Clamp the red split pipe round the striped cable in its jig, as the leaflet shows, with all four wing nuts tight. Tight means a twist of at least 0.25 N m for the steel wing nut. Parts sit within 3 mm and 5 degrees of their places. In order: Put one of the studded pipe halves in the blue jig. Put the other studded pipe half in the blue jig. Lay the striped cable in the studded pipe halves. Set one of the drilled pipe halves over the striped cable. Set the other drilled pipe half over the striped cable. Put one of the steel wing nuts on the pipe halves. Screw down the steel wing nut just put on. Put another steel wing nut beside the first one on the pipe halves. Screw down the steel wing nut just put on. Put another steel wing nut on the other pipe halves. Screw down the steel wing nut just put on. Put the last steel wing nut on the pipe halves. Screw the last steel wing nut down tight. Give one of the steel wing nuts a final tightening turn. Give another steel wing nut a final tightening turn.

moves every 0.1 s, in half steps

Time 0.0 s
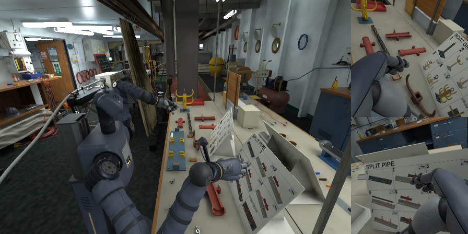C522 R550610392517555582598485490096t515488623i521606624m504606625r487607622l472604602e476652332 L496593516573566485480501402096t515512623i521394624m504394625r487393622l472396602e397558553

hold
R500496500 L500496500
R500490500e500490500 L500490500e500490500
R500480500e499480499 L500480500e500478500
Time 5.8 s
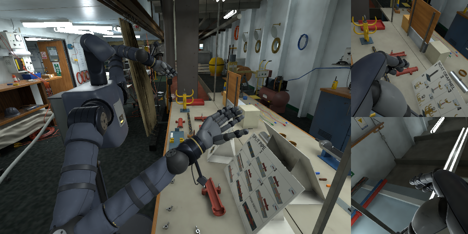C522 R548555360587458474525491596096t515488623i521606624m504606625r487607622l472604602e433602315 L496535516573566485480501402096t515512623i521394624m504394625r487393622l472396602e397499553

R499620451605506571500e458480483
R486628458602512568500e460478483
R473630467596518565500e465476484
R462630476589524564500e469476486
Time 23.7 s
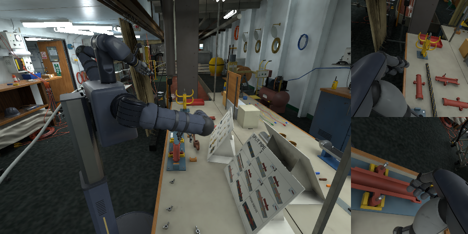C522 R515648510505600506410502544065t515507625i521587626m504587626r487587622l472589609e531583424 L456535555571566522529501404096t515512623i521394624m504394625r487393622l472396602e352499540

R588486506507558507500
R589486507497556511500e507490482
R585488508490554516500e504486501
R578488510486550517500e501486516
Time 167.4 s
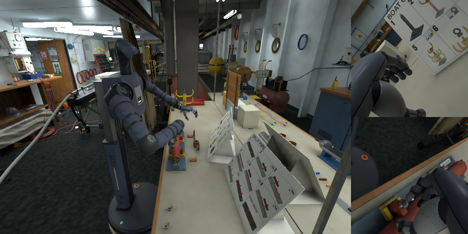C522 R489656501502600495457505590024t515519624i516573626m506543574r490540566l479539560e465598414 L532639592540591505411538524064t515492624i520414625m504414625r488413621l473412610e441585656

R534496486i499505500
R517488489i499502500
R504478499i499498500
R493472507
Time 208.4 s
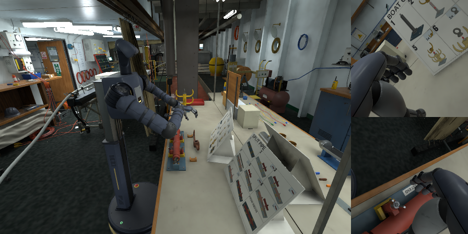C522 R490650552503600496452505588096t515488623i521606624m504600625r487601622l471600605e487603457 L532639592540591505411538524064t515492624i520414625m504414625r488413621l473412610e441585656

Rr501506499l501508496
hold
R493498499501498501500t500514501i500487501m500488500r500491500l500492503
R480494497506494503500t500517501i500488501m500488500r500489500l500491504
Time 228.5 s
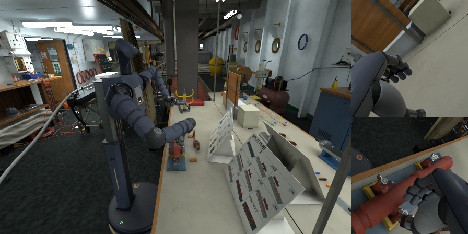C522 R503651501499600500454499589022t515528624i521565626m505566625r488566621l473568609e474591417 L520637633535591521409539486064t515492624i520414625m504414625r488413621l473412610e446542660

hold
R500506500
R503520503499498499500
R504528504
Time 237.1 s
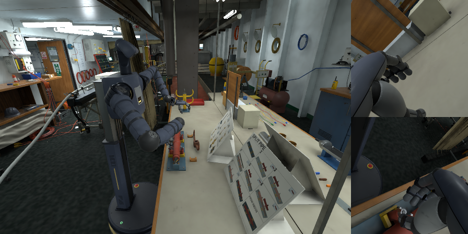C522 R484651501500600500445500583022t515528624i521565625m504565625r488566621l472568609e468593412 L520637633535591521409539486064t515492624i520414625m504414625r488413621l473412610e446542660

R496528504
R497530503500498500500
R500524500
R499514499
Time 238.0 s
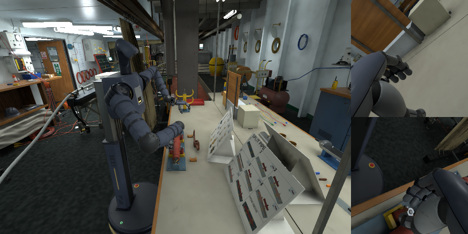C522 R484658501500600500444500583017t515531624i521563625m504562625r488563622l472564609e467596413 L520637633535591521409539486064t515492624i520414625m504414625r488413621l473412610e446542660

Rt500504500i500496500m500495500r500495500l501494500
Rt500504500m500495500r500495500l501494500
Ri500496500m500495500r500495500l500494500
Rt500504500i500496500m500500499r500495500l500494500
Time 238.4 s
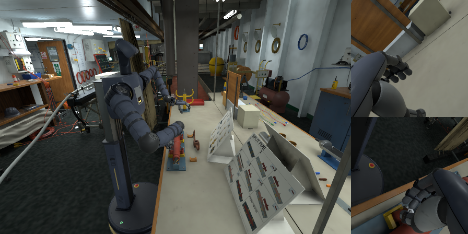C522 R483657501500600500444500583009t515535624i521559625m504558626r488557622l473557610e467596413 L520637633535591521409539486064t515492624i520414625m504414625r488413621l473412610e446542660

Rt500504500i500496500m500501499r500495500
Rt500504500i500496500r500495500
Ri500496500
Rt500499500i500496500r500500499
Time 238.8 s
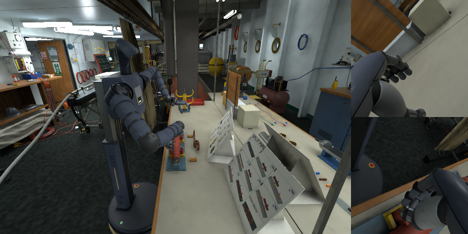C522 R484657501500600500444500583005t515538625i521555625m504560625r487553622l472553610e467596413 L520637633535591521409539486064t515492624i520414625m504414625r488413621l473412610e446542660

Rt500502500i500499500r500498499l500501500
Rt501513496i499495498m500497499r501497499
Rt503524490i499490495m500494497r501497499
Rt504530486i499486493m500492497r501495498
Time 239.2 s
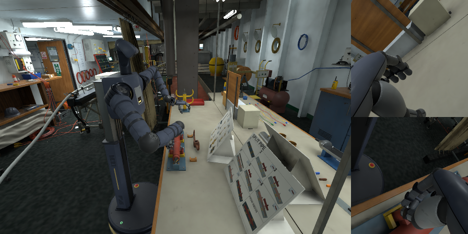C522 R484657501500600500444500583001t515540624i521554625m504558625r488553622l472554610e467596413 L520637633535591521409539486064t515492624i520414625m504414625r488413621l473412610e446542660

Rt504528486i499485493
Rt503527487i499484493
hold
hold
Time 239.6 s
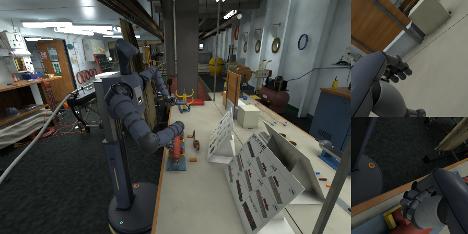C522 R484658501500600500444500583000t515541624i524554625m504558625r487552622l472554610e467596413 L520637633535591521409539486064t515492624i520414625m504414625r488413621l473412610e446542660

hold
R499500501500530500500
R500500506499558499500m501491496l500499500
R500500506499566499500t503521490i496488494
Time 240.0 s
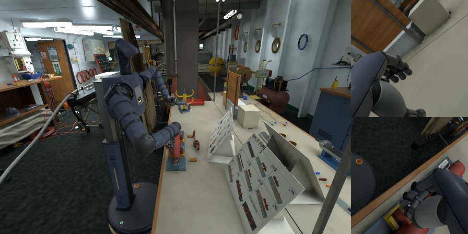C522 R483658502500600499468501595000t515543623i524552625m503558625r488550621l472553610e463596410 L520637633536591521409539486064t515492624i520414625m504414625r488413621l473412610e446542660

R500500506500568500500t503518492i496489495m501492497
R503500506500568500500t503517493m501493498
R506500506500568497500t505520491i497488495m501493498
R507500504500568497500t506523489i498487494m501492497
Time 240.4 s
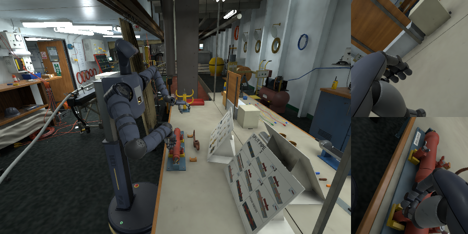C522 R482657504500600500519500598000t513543623i521551624m504557625r487552622l472553610e454599406 L520637633536591521409539486064t515492624i520414625m504414625r488413621l473412610e446542660

R508500503500568500500t506525488
R508500503500568500500r501495498
R510502501499566499500t507525488i499491496
R511502500499556499500
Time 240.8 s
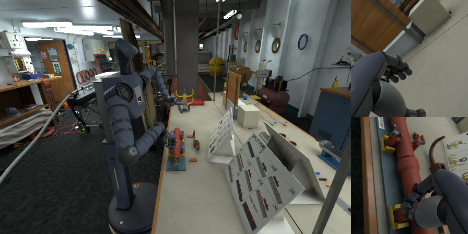C522 R483657505500600501562499578000t512542624i520546623m505558625r487555623l472553610e443608409 L520637633536591521409539486064t515492624i520414625m504414625r488413621l473412610e446542660

R510500499497542500500t508526487i499495498m499491496r501491496
R510502496497536500500
R510502496499536499500t510527487i500497499
R510502496497536500500
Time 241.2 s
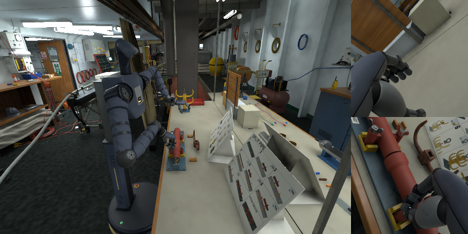C522 R483657506500600501581499559000t512541624i520545622m504558625r486556623l472553610e438615414 L520637634536591521409539486064t515492624i520414625m504414625r488413621l473412610e446542660

R510502496497536500500i500499499r502489495
R508502494497536500500e490524527
R510502493497534500500t511529486i500501500e492522525
R508502492497522500500
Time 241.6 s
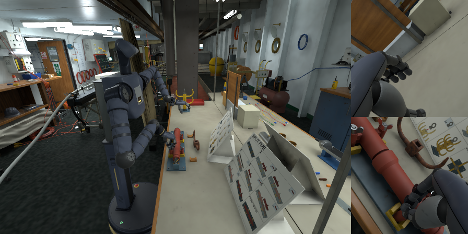C522 R484657507500600501592499540000t511540624i520544621m504559625r486558623l472553610e435620419 L520637634536591521409539486064t515492624i520414625m504414625r488413621l473412610e446542660

R506502492
Rt512530485i500502501m500490495
hold
R501500499500500500500
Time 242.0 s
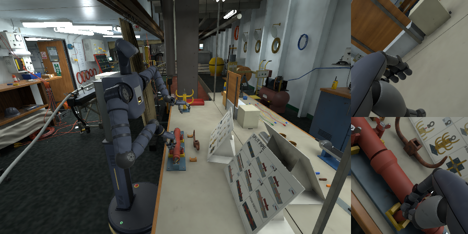C522 R484657507501600501592499539000t512540624i520545622m504559625r486558623l472553610e435621420 L520637633536591521409539486064t515492624i520414625m504414625r488413621l473412610e446542660

hold
hold
hold
R500500500500500500500t513530485i500503501r502487494
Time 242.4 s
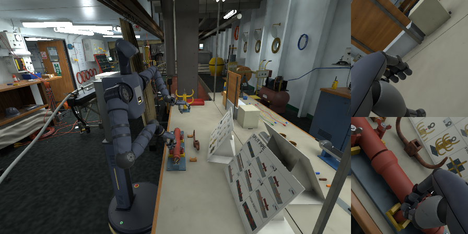C522 R484657507501600501592498540000t512540624i520545622m504559625r486558623l472553610e435621420 L520637633535591521409539486064t515492624i520414625m504414625r488413621l473412610e446542660

hold
hold
Ri500503501
Rt513527487i501504502r502491496
R503500497499500501500t506513495i501502501m500495498r501494498
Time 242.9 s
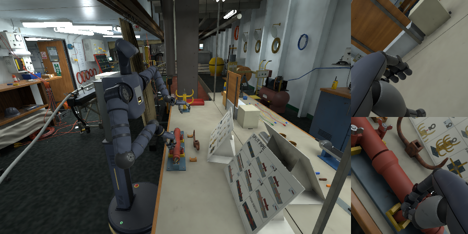C522 R484657506501600502591498542000t512540624i520546622m504559625r486558623l472553610e435621419 L520637633535591521409539486064t515492624i520414625m504414625r488413621l473412610e446542660

R507502493497498503500t499498500i501502500m500501500r499500500
R507502493496498501500t499496500i501503500m500502500r500502500l500502500
R506502492t499496499i501505500m500504500r500503500l500504500
R504494493499504501500t500496499i500507501m500505500r500504500l500505500
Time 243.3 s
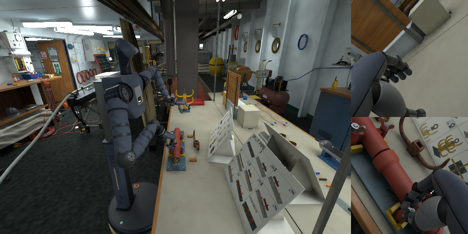C522 R484657506500600500590500543003t511536624i521547621m504561625r486560623l472555609e436620419 L520637634536591521409539486064t515492624i520414625m504414625r488413621l473412610e446542660

R504480493500512500500t501494500i500511503m500506500r500505499l500507500
R520462475499516490500t502490501i500518504m500509501r501507499l500512500
R535454448499514476500t503483501i499527503m500514501r501512499l500516500
R549458425500512466500t502478500i500528501m500520500r501517500l500523500
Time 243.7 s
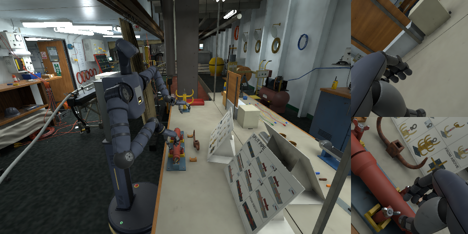C522 R491649498512599499593489534034t513523624i521570625m504574626r487570622l472570610e435618416 L520637633535591521409539486064t515492624i520414625m504414625r488413621l473412610e446542660

R558472411500514463500t502479500i500522500m500516500r501521499l498522500e465442431
R565484404503514469500t501487500m500511500r501515499l500515499e467436434
R568488401504514476500m500504500e473436442
R565490398503516486500r500502500l502502499e482436451
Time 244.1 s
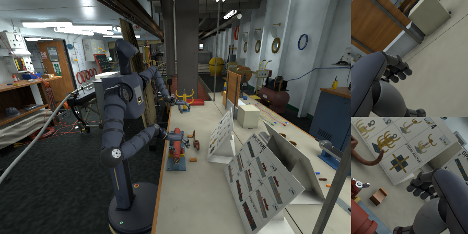C522 R505645477532595499592469523066t515507624i521587625m503587626r488588621l472589609e428605402 L520637633535591521409539486064t515492624i520414625m504414625r488413621l473412610e446542660

R561490397503516494500e489436458
R552488394501516496500e489436460
R541486388497516497500
R527484391494516497500
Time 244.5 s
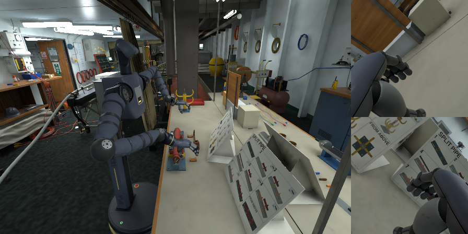C522 R516642452534594494593467512066t515506624i521587625m503587625r488588622l473590609e425590393 L520637633535591521409539486064t515492624i520414625m504414625r488413621l473412610e446542660

R511484398492516494500
R500486421492512492500
R497490449493508493500
R499496473
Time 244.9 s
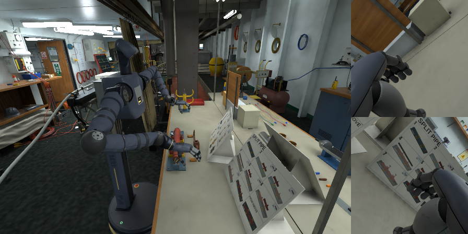C522 R517639437538592487593463506066t515506624i521587625m503587625r487588622l473590609e420579389 L520637633536591521409539486064t515492624i520414625m504414625r488413621l473412610e446542660

R499500490499502499500
hold
hold
hold
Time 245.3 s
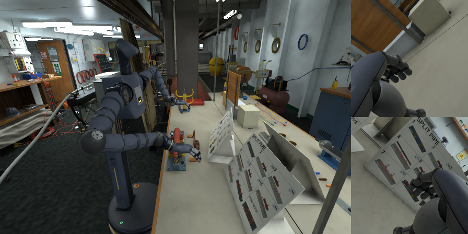C522 R517639437538591486592462506066t515506624i521587625m503587625r487588622l473590609e420578388 L520637633535591521409539486064t515492624i520414625m504414625r488413621l473412610e446542660

hold
hold
hold
hold
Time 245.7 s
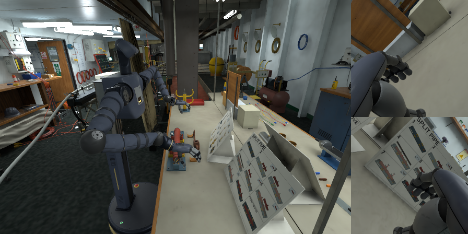C522 R517639437538591486592462506066t515506624i521587625m503587625r487588622l473590609e420578389 L520637633535591521409539486064t515492624i520414625m504414625r488413621l473412610e446542660

hold
hold
hold
hold
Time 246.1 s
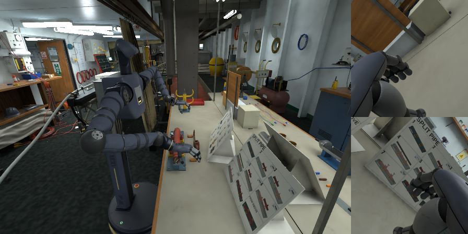C522 R517639437538591486592462506066t515506624i521587625m503587625r487588622l473590609e420578389 L520637633535591521409539486064t515492624i520414625m504414625r488413621l473412610e446542660

done
